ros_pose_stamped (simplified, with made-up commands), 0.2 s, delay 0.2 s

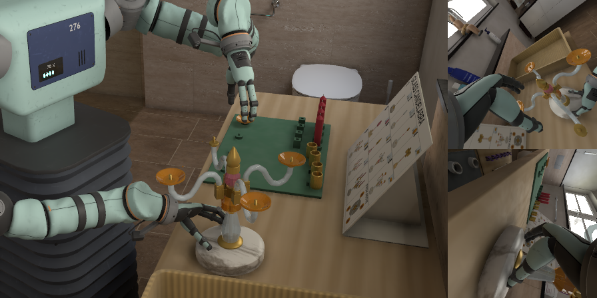R 468 35 36, 80 14 -59, -11 99 8, 79, tips 2 -6 103, 13 88 104, 3 85 105. L 472 109 317, 0 1 -100, -83 56 1, 72, tips 13 3 105, 20 -82 105, 6 -81 105. Base. Camera 1036 -834 818, -47 74 -48, 84 55 2
right_pose: {position: {x: 0.4684, y: 0.0347, z: 0.0359}, orientation: {x: -0.034, y: 0.890, z: 0.060, w: 0.451}}
right_gripper: {position: 0.0793}
right_thumb: {thumb_x: 0.0024, thumb_y: -0.0056, thumb_z: 0.1033}
right_index: {index_x: 0.0128, index_y: 0.0878, index_z: 0.1039}
right_middle: {middle_x: 0.0027, middle_y: 0.0847, middle_z: 0.1055}
left_pose: {position: {x: 0.4721, y: 0.1088, z: 0.3172}, orientation: {x: -0.468, y: 0.884, z: 0.006, w: 0.002}}
left_gripper: {position: 0.0720}
left_thumb: {thumb_x: 0.0126, thumb_y: 0.0031, thumb_z: 0.1045}
left_index: {index_x: 0.0200, index_y: -0.0816, index_z: 0.1052}
left_middle: {middle_x: 0.0056, middle_y: -0.0815, middle_z: 0.1054}
base: {forward: 0.0000, left: 0.0000, turn_left: 0.000}

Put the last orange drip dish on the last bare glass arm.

right_pose: {position: {x: 0.4693, y: 0.0335, z: 0.0292}, orientation: {x: -0.035, y: 0.892, z: 0.057, w: 0.447}}
right_gripper: {position: 0.0784}
right_thumb: {thumb_x: 0.0125, thumb_y: -0.0062, thumb_z: 0.1045}
right_index: {index_x: 0.0178, index_y: 0.0855, index_z: 0.1051}
right_middle: {middle_x: 0.0031, middle_y: 0.0844, middle_z: 0.1054}
left_pose: {position: {x: 0.4677, y: 0.2063, z: 0.3252}, orientation: {x: -0.569, y: 0.822, z: 0.009, w: 0.001}}
left_gripper: {position: 0.0718}
left_middle: {middle_x: 0.0055, middle_y: -0.0808, middle_z: 0.1054}
base: {forward: 0.0001, left: -0.0001, turn_left: 0.000}
